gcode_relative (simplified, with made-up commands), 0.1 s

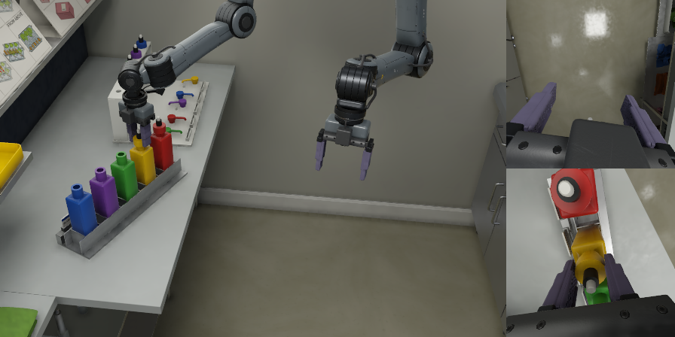R 476 -278 199, 0 0 -100, -22 98 0, 39. L 343 351 359, 16 7 -99, 42 -91 0, 94. Base. Camera 1275 989 1183, -57 -57 -60, -71 70 1

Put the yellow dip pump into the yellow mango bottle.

T1 G91 G1 X0.0 Y0.8 Z-0.2 A-0.1 B0.1 C-11.9 S0.0
